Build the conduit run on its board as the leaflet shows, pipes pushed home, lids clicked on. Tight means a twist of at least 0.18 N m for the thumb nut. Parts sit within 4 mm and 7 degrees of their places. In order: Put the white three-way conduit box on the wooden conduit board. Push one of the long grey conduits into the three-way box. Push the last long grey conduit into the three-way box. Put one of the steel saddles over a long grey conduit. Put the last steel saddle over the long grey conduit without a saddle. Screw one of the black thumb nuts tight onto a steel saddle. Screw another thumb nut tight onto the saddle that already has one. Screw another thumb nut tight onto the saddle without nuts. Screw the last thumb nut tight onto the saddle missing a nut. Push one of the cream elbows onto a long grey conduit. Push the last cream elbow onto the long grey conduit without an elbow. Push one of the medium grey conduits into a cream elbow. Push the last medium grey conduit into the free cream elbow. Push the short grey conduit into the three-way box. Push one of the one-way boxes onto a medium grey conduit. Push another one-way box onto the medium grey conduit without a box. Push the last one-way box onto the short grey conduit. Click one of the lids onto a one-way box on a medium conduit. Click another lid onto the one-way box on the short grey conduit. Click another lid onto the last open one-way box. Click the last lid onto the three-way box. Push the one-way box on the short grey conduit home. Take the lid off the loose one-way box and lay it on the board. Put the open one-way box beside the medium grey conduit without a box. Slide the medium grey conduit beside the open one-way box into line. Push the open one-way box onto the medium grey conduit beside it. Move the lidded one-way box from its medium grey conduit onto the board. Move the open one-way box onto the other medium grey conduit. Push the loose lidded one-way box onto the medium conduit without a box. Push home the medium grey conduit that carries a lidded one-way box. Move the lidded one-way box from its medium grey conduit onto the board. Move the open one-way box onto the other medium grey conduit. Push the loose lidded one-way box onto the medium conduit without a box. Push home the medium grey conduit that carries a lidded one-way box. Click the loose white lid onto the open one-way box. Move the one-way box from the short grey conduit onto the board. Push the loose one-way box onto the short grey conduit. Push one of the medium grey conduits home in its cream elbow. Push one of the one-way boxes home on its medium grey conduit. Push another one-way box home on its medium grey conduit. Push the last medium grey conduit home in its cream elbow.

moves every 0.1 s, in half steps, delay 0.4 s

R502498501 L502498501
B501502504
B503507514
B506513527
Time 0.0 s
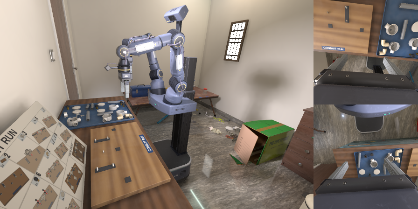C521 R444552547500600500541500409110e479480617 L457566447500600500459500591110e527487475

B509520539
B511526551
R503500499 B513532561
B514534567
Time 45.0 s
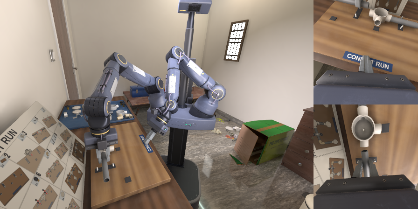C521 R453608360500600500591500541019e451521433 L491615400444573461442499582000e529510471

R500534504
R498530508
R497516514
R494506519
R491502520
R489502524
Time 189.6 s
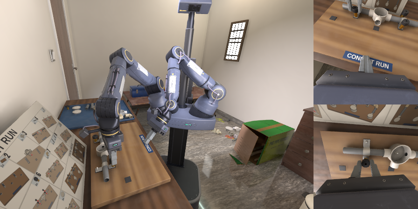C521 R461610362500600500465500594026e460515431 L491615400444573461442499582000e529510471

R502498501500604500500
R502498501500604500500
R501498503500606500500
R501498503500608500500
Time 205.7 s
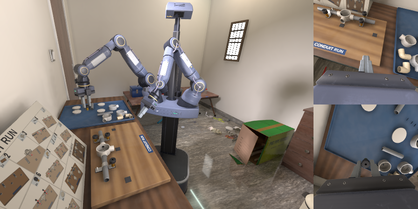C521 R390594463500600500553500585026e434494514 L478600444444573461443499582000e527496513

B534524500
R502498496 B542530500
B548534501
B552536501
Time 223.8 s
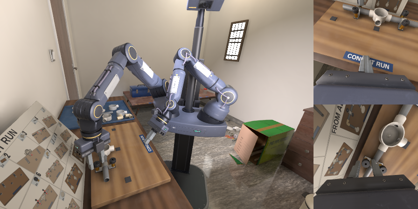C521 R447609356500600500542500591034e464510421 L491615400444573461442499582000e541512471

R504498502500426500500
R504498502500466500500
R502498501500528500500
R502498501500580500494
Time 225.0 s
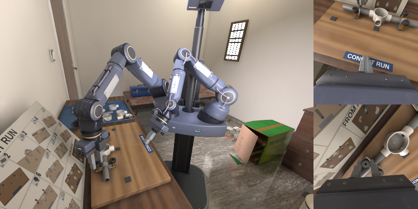C521 R447609356500600500555500583026e466509420 L491615400444573461442499582000e541512470

R504498502500608500500
R504498502500606500500
R504498502500608500500
R504498502500608500500
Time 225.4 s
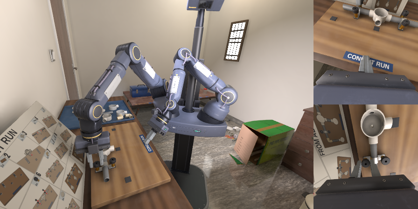C521 R447609356500600500600500507026e471508417 L491615400444573461442499582000e541512470

R504498502500606500500
R504498502500606500500
R504498502502608501500
R504498502500606500500
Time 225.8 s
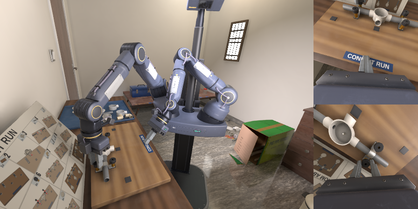C521 R447609356500600500580500440026e477508414 L491615400444573461442499582000e541512471

R504498502500606500500
R504498502500610500500
R504498502500608500500
R504498502500606500500
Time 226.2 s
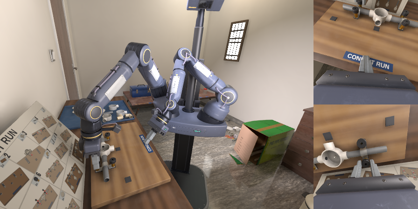C521 R447609356500600500513500401026e483508411 L491615400444573461442499582000e541512471

R502498501500606500500
R502498501500608500500
R502498501502606501500e534518480
R502498501502604501510
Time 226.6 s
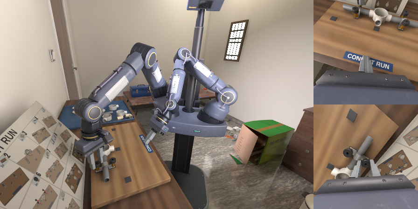C521 R447609356500600500429500429026e489509408 L491615400444573461442499582000e541512471

R502498501500576500508
R502498501500542500500
R502498501500518500500
hold
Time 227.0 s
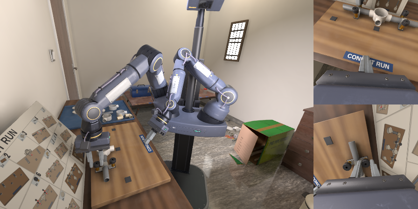C521 R447609356500600500400500490026e496512404 L491615400444573461442499582000e541512471

hold
hold
hold
R504498502500454500500
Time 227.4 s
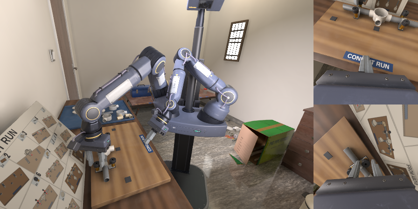C521 R447609356500600500401500510034e497513403 L491615400444573461442499582000e541512471

R504498502500410500500
R501498503500394500500
R501498503500390500500
R502500501500392500500
R502498501500394500500
R502498501500392500500
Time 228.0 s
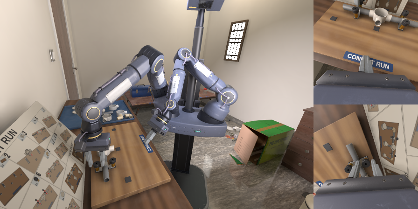C521 R447609356500600500409500459034e493511406 L491615400444573461442499582000e541512471

R502498501500394500500
R502498501500394500500
R502498501500392500500
R504498502500392500500
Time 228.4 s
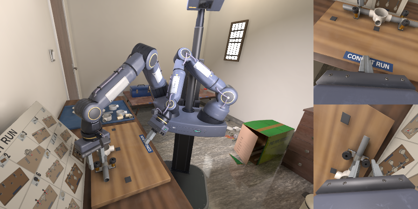C521 R447609356500600500468500405034e486509409 L491615400444573461442499582000e541512471

R502498501500394500500e478500511
R502498501500392500500
R504498502500394500500
R502498501500392500500
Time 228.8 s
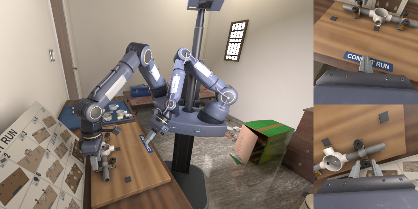C521 R447609356500600500537501407034e480508413 L491615400444573461442499582000e541512471

R502498501500392500500
R502500501500392500500
R504500502500392500500
R504498502500392500500
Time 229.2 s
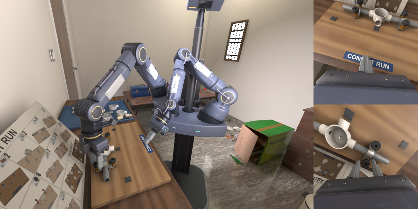C521 R447609356500600500593500462034e475508416 L491615400444573461442499582000e541512470

R502498501500392500500
R502498501500392500500
R502498501500392500500
R502498501500394500500
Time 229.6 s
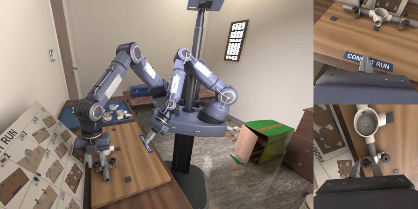C521 R447609356500600500587500550034e469509419 L491615400444573461442499582000e541512470

R502498501500392500500
R502498501500392500500
R502498501500398500489
R502500501500426500500
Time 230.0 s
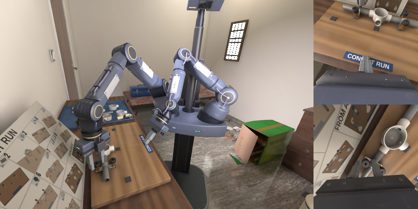C521 R447609356500600500524500597034e463511421 L491615400444573461442499582000e541512470

R504500502500468500500
R504498502499526502500
R504498502499578502494
R504498502500604500500
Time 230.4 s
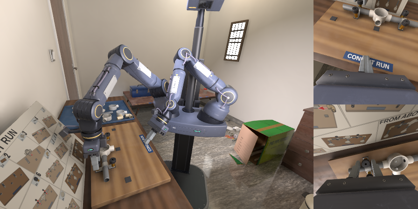C521 R447609356500600500459500591034e459513423 L491615400444573461442499582000e541512470

R504498502500608500500
R504498502500610500500
R504498502500606500500
R504498502500606500500
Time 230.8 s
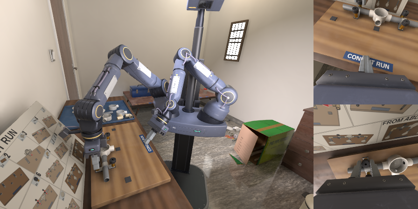C521 R447609356500600500487500599026e462511422 L491615400444573461442499582000e541512470

R502498501500610500500
R502498501500608500500
R502498501499606502500
R502498501499606502500e534494484
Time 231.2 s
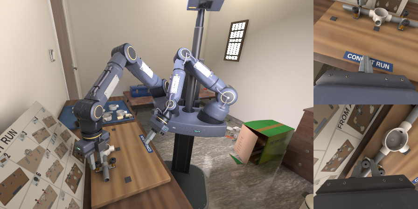C521 R447609356500600500571500571026e467510420 L491615400444573461442499582000e541512470

R502498501500610500500
R502498501500610500500
R502498501502606501500
R502498501502606501500
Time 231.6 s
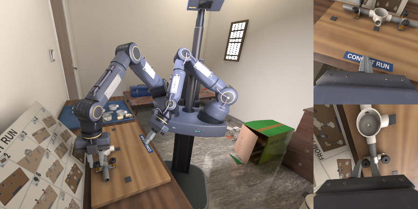C521 R447610356500600500600500498026e472508417 L491615400444573461442499582000e541512470

R502498501499606502500
R502498501499606502500
R502498501502606501500
R502498501502608501500
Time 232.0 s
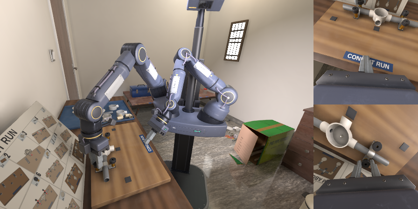C521 R447610356500600500574500433026e478508413 L491615400444573461442499582000e541512470

R502498501500606500500
R502498501499608502500
R502498501501606503500
R501498503502610501500
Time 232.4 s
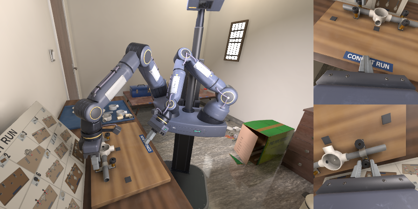C521 R447610356500600500494500400026e484509410 L491615400444573461442499582000e541512470

R501498503500608500500
R501498503500608500500
R502498501500602500510
R502498501502574501508
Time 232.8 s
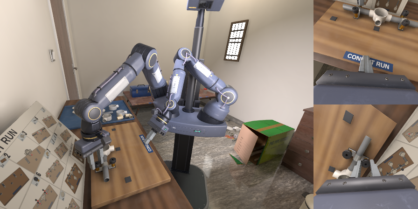C521 R447610356500600500430500428026e491510407 L491615400444573461442499582000e541512470

R504498502502542501500
R504498502500518500500
hold
hold
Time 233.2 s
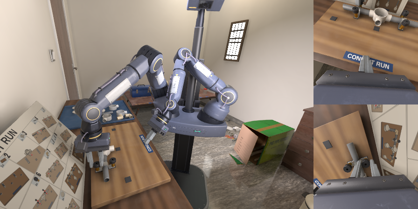C521 R447610356500600500400500501026e496513404 L491615400444573461442499582000e541512470

hold
R502498501
hold
hold
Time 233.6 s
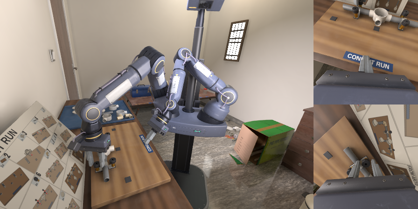C521 R447610356501600500400501509034e496513404 L491615400444573461442499582000e541512470

R501498503499456502500e495498502
R501498503500410500500
R502498501500394500500
R502498501500392500500
R502498501500392500500
R502498501500394500500
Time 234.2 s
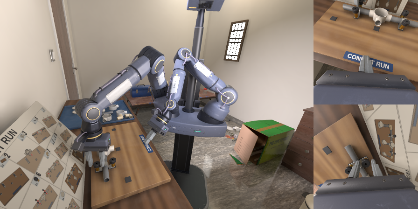C521 R447610356500600500403500477034e495512404 L491615400444573461442499582000e541512470

R502498501500394500500
R502498501500392500500
R502498501500392500500
R504498502500392500500
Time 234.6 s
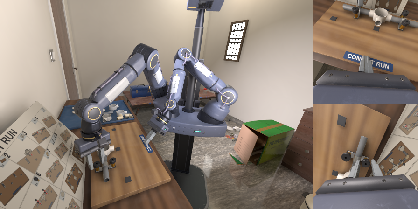C521 R447610356500600501449500414034e488510408 L491615400444573461442499582000e541512470

R504498502500392500500
R502498501500394500500
R502498501500394500500
R502498501500392500500
